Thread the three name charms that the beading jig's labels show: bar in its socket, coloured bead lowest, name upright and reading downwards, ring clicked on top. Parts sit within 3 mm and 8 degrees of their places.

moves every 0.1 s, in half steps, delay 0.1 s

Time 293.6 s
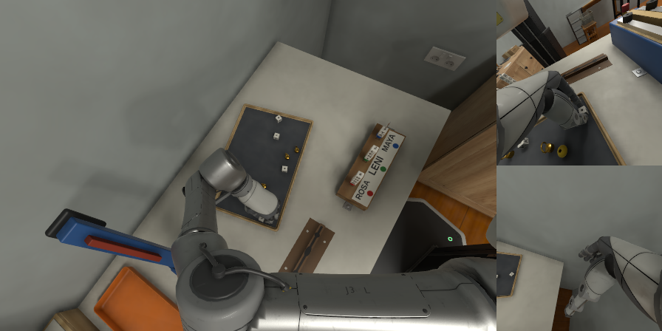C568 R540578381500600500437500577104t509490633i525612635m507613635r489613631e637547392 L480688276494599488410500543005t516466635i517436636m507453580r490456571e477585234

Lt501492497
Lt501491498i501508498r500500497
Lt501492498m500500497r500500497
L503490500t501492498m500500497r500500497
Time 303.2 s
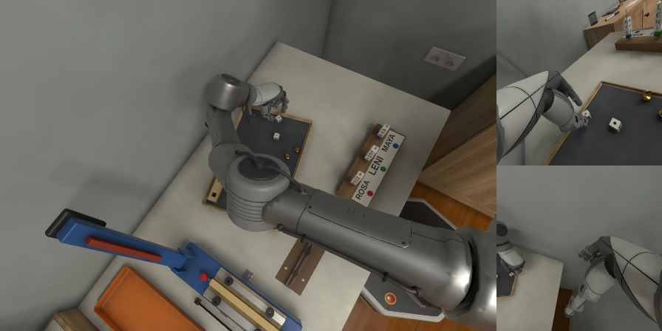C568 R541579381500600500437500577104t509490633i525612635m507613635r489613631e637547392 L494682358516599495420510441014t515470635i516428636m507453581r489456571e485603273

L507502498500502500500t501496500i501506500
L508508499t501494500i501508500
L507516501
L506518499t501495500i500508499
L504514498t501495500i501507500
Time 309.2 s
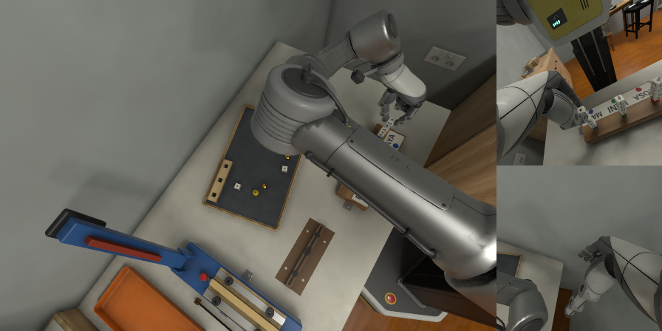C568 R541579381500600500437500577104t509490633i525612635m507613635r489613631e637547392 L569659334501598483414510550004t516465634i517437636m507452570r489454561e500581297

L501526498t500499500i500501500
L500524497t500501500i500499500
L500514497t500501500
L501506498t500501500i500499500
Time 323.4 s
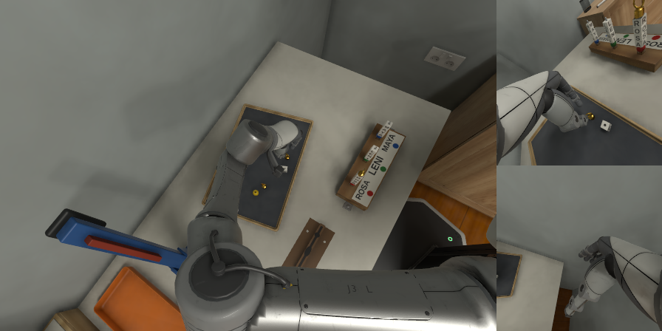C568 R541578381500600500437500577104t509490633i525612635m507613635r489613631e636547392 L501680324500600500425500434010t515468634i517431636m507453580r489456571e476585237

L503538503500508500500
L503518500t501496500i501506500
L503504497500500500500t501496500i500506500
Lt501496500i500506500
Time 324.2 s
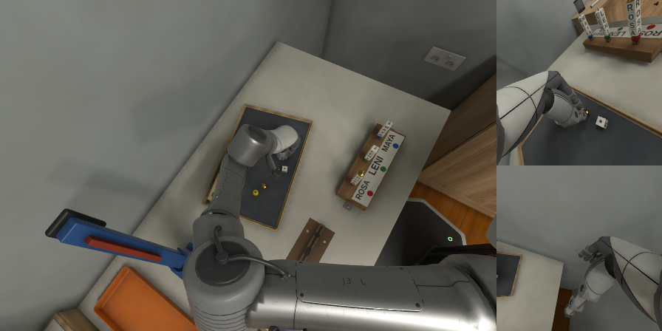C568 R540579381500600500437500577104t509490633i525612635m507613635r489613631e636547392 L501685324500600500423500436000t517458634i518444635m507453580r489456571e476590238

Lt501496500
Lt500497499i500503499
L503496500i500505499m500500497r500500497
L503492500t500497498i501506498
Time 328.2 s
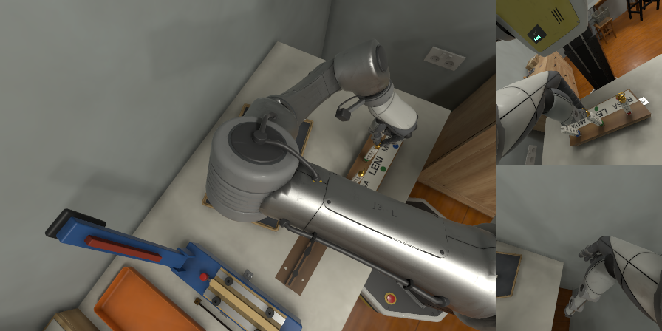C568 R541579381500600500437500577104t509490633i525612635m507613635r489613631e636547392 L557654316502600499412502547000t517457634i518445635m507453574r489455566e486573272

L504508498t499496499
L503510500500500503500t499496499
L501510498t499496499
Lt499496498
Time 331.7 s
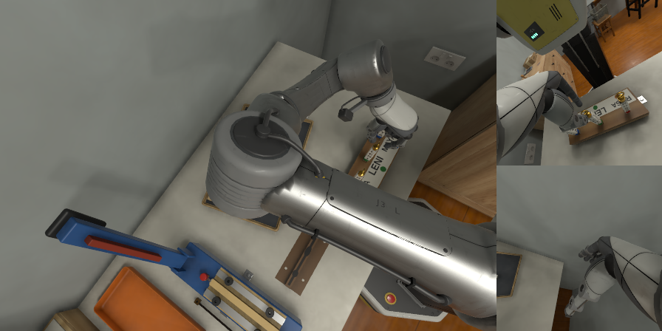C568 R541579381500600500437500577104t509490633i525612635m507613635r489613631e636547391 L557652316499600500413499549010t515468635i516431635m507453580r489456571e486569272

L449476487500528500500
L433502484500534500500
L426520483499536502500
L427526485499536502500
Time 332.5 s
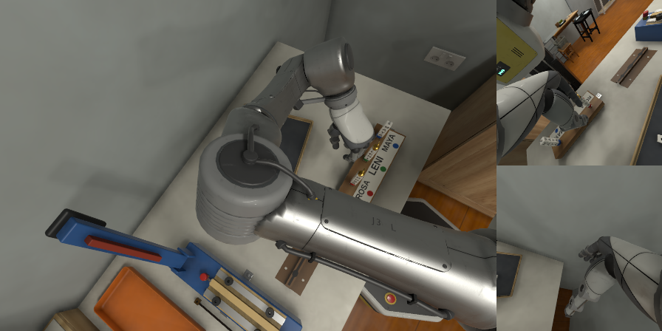C568 R541579381500600500437500577104t509490633i525612635m507613635r489613631e636547392 L529654310500600500447500585010t515468635i517431635m507453580r489456571e483571265

L430528484499536502500
L431528483499538502500
L429528483500538503500
L429528483500536503500
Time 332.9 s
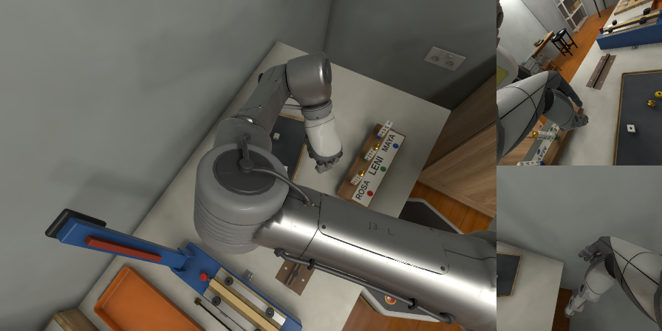C568 R540579381500600500437500577104t509490633i525612635m507613635r489613631e637547392 L513660306501600500472500596010t515468635i517431635m507453580r489456571e482573262

L431528483499536502500
L431528483499538502500
L430528484500538503500
L430530484500536503500e498500493
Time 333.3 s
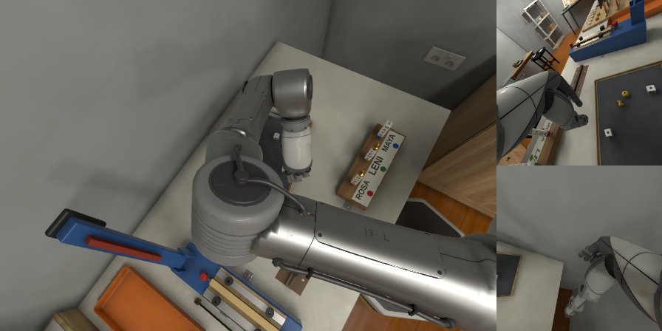C568 R540579381500600500437500577104t509490633i525612635m507613635r489613631e637547392 L497666303501600500499500600010t515468635i517431635m507453580r489456571e481574259

L433534484500536503500
L439538486500536503500
L458538489502532501500
L478532492502528501500
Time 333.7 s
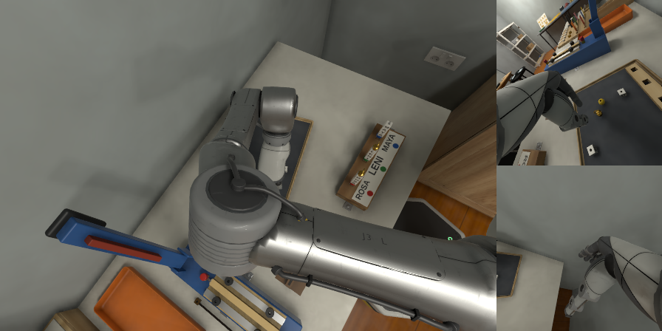C568 R540579381500600500437500577104t509490633i525612635m507613635r489613631e637547392 L483674300501600500525500597010t515468635i517431635m507453580r489456571e480576257

L494518498499516502500
hold
hold
hold
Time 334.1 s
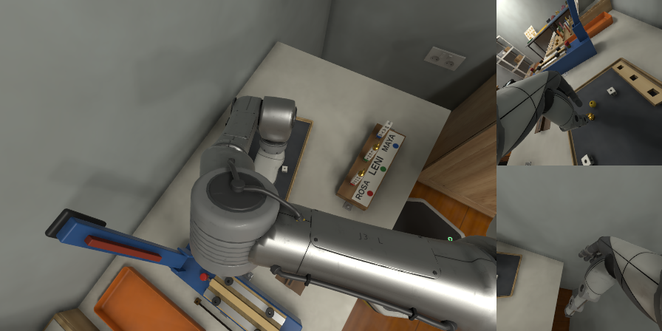C568 R540579381500600500437500577104t509490633i525612635m507613635r489613631e636547392 L481678299500600499535500594010t515468635i517431635m507453580r489456571e480577258

L501498498
hold
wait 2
L501522498t501496500i500502500
L501544498t501494500i500504500
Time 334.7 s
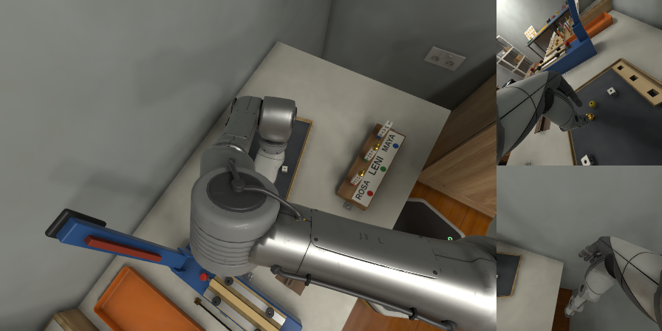C568 R540579381500600500437500577104t509490633i525612635m507613635r489613631e636547392 L481678299500600500534500594010t515468635i517431635m507453580r489456571e480578258

L501538498
L501516498t501495500i500504500
L504504498t501495500i501504500
Lt501495500i501504500
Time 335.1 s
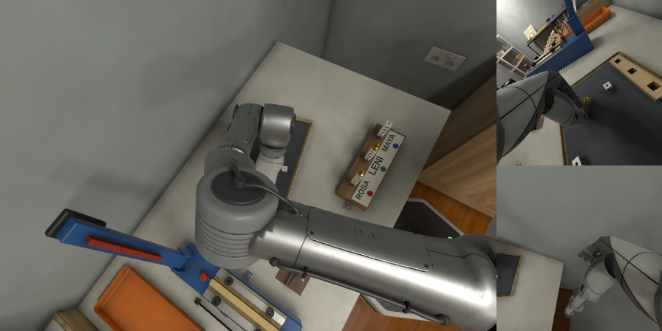C568 R540579381500600500437500577104t509490633i525612635m507613635r489613631e636547392 L481685299500600499534500594001t517462635i517435635m507453580r489456571e480581260

Lt501495500i501504500
Lt501495500i500504500
Li500504500
Li500504500
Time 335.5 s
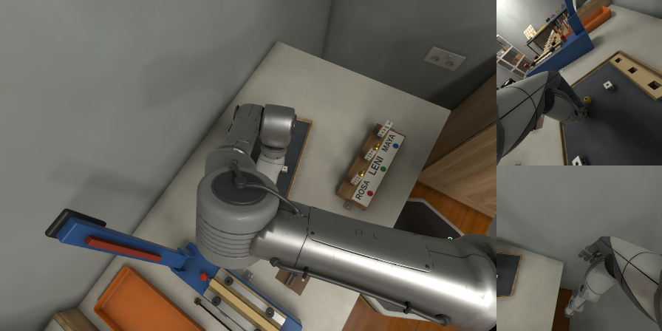C568 R540578381500600500437500577104t509490633i525612635m507613635r489613631e636547392 L481685299500600500534500594000t517456635i518440635m507453580r489456571e480582260

Li500505500
Lt500496499i500503499m500500499r500500499
L501496498t501495498i501503498m500500497r500500497
L501492498t501492498i501506498m500500496
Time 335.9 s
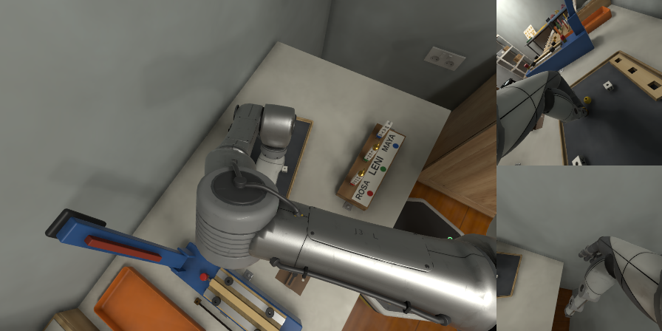C568 R540579381500600500437500577104t509490633i525612635m507613635r489613631e636547392 L481685299500600500534500594000t517456635i518443636m507453580r489456571e480581260

L503484500i501505498r500500497
L509466502500490500500m500500497r500499497
L516452505500478500500m500500497
L540446514500470500500
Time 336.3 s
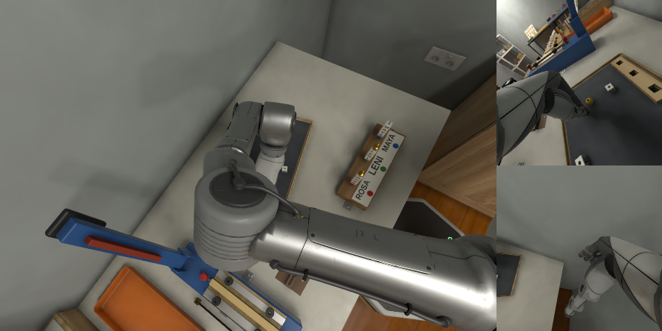C568 R540579381500600500437500577104t509490633i525612635m507613635r489613631e636547392 L482680300500600500529500596000t518453635i518442636m507453576r489456567e480578259

L564444523500466500500
L580452532500464500500
L590460535498464499500e514494543
L595466536498464499500
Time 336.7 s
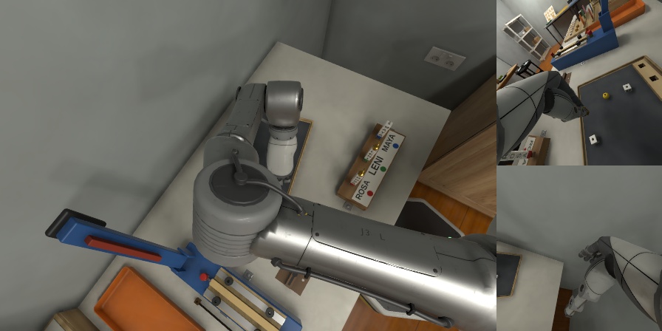C568 R540579381500600500437500577104t509490633i525612635m507613635r489613631e636547392 L496670305500600500504500600000t518453635i518442636m507453574r489455566e482575264

L595468536498464499500
L595468536500464497500
L595466536500464497500
L593466534501464498500
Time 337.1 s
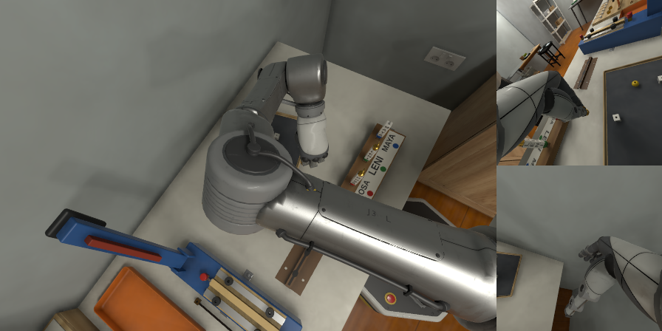C568 R541579381500600500437500577104t509490633i525612635m507613635r489613631e636547392 L516662313500600499477501597000t518453635i518442636m507453574r489455566e485575272

L595468536501462498500
L595468536500462497500e520498539
L595468536500464497500e519494536
L595468536501464498500e519496534
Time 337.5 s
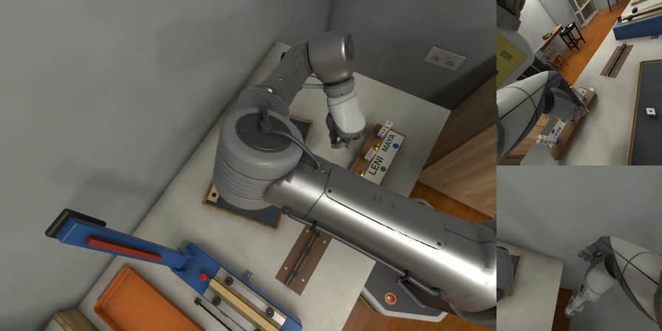C568 R541578381500600500437500577104t509490633i525612635m507613635r489613631e636547392 L536655321500600499451501587000t518453635i518442636m507453574r489455566e489574280

L595470536501464498500e521498535
L596474534500462497500e522500536
L596482534500462497500
L583500531501464498500
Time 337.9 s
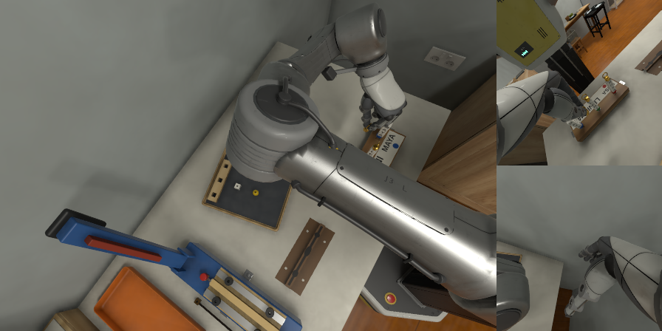C568 R541579381500600500437500577104t509490633i525612635m507613635r489613631e636547392 L556649329501600498429502571000t518453635i518442636m507453574r489455566e494573288

L568514524503464497500
L543522514503468497500
L521522506501474498500
L507514501501484498500
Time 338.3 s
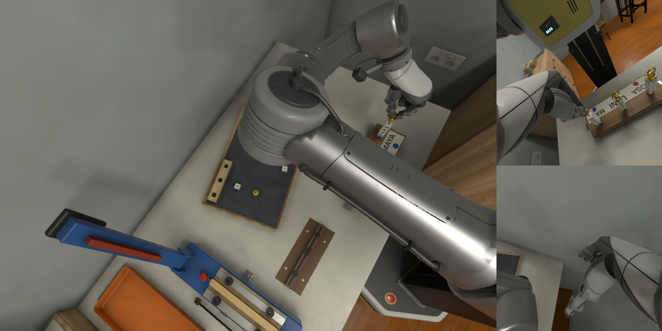C568 R541579381500600500437500577104t509490633i525612635m507613635r489613631e636547392 L568652334501600499414502551000t518453635i518442636m507453574r489455566e496576291

hold
hold
hold
hold
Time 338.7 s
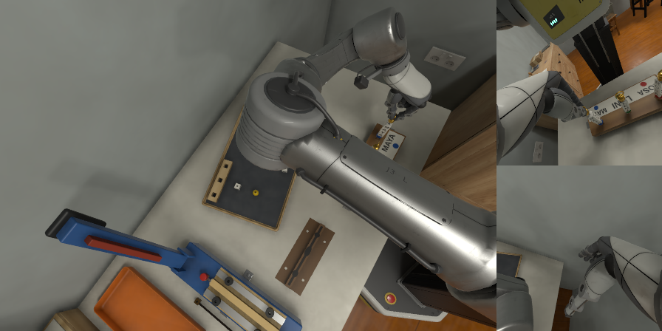C568 R541579381500600500437500577104t509490633i525612635m507613635r489613631e636547392 L568654335502600499412502547000t518453635i518442636m507453574r489455566e495576290

L501500498
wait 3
L501502498
L501506498499500502500
L501510498
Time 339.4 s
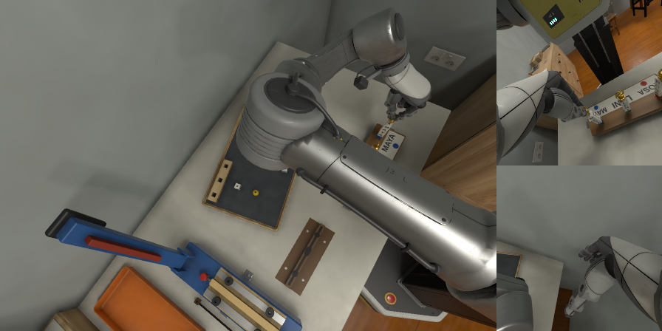C568 R541579381500600500437500577104t509490633i525612635m507613635r489613631e636547392 L568655335502600499412502547000t518453635i518442636m507453574r489455566e495577290

L503510497
L503506497
hold
hold
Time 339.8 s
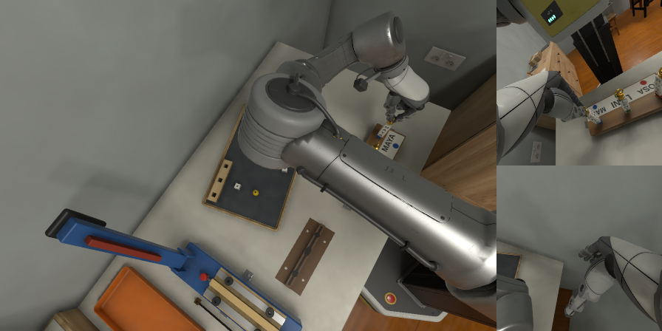C568 R541579381500600500437500577104t509490633i525612635m507613635r489613631e636547392 L569656334501600498412502547000t518453635i518442636m507453574r489455566e495578291

Lt500495499i501506498
hold
hold
L501506498
L501514498
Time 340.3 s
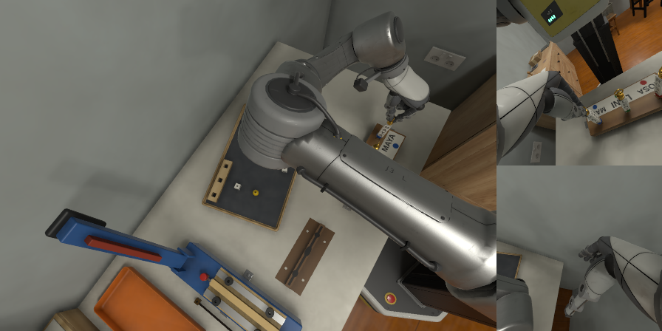C568 R541579381500600500437500577104t509490633i525612635m507613635r489613631e636547392 L569657335501600498412502547000t518454635i518442636m507453574r489455566e496578291

L500518497
L498520499
L498520499t501494498
hold
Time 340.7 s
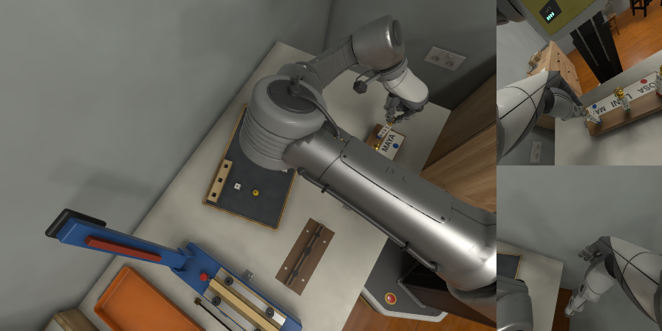C568 R541578381500600500437500577104t509490633i525612635m507613635r489613631e636547392 L569658335502600499412502547000t518453635i518442636m507453574r489455566e496579291

hold
L498504499t500497499i500503499
L498494499t500500501i500501500
L500494497t500501500i500499500
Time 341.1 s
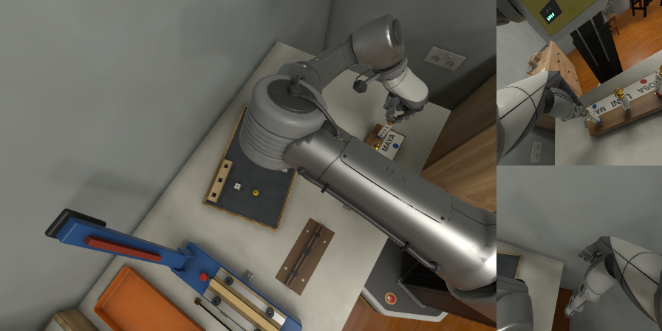C568 R541579381500600500437500577104t509490633i525612635m507613635r489613631e636547392 L569657335502600498412502547000t518454635i517442636m507453574r489455566e496579291

Li500499500
Lt500501499i500499500
Li500498500
Lt499505500i499495500
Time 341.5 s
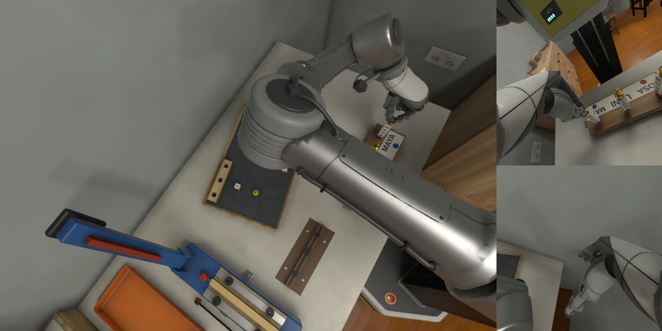C568 R541578381500600500437500577104t509490633i525612635m507613635r489613631e637547392 L569657334501600498412502547000t518455635i517440636m507453574r489455566e495578291

Lt498509499i499492499m500500502r500501503
Lt498512499i499490499m500500505r500501504
Li499492500m500500505r500501504
Lt499506500i499496500m500500502r500500503
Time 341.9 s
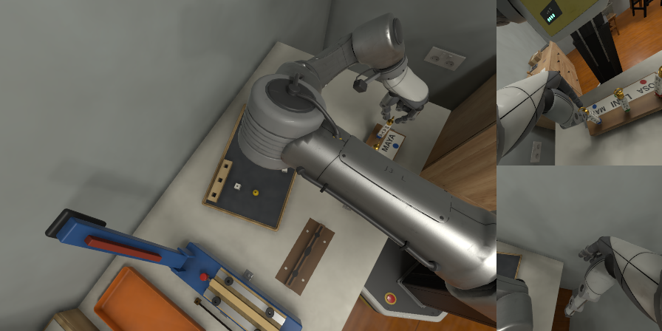C568 R541579381500600500437500577104t509490633i525612635m507613635r489613631e636547392 L569657335501600498412502547008t516466634i517431635m507453578r489456569e495578291

L501496498m500500502
L501482498t499504500i500497500r500500501
L500462500t499507500i500493500
L496440502t499508500i500492500
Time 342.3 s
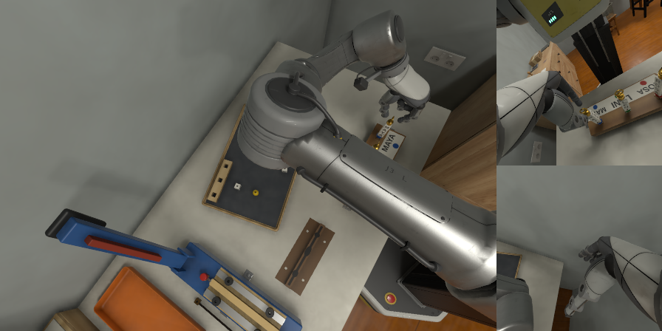C568 R541579381500600500437500577104t509490633i525612635m507613635r489613631e636547392 L568653335501600499412502547015t515471634i516427635m507453580r489456571e495576290

L487426507t499506500
L466426519
L452436531
L451450532
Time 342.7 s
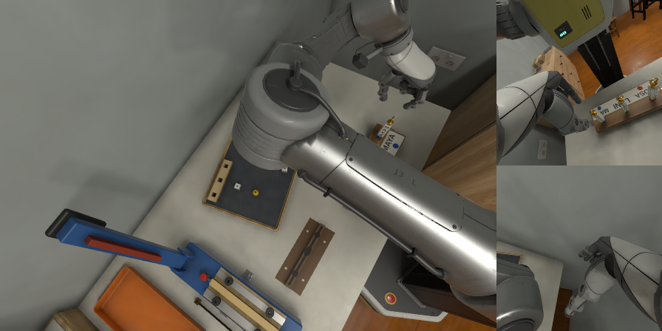C568 R541578381500600500437500577104t509490633i525612635m507613635r489613631e636547392 L562638339502600499412502547023t514477634i516421635m507453580r489456571e495568287

L459466526
L479482514
hold
L501498498
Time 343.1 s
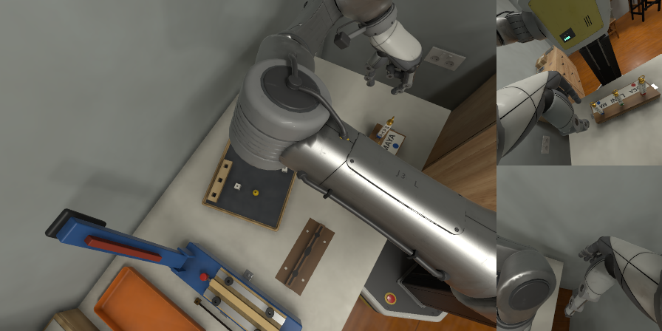C568 R541579381500600500437500577104t509490633i525612635m507613635r489613631e636547392 L556633343502600498412502547023t514477634i516421635m507453580r489456571e495567286

hold
hold
hold
hold
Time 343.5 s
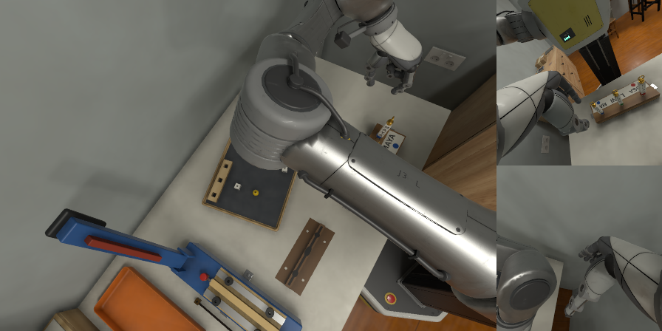C568 R541579381500600500437500577104t509490633i525612635m507613635r489613631e637547392 L556633343501600498412502547023t514477634i516421635m507453580r489456571e495567287

hold
hold
hold
hold
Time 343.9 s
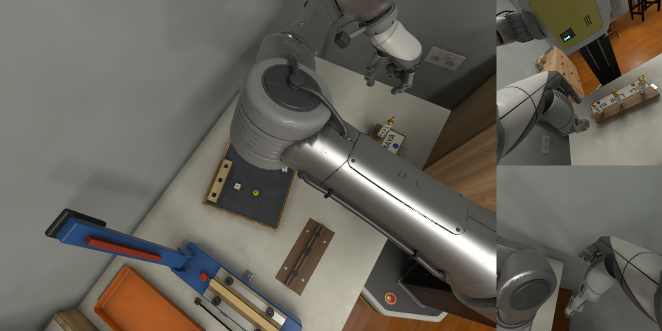C568 R541579381500600500437500577104t509490633i525612635m507613635r489613631e636547392 L556633343501600498412502547023t514477634i516421635m507453580r489456571e495567287

done
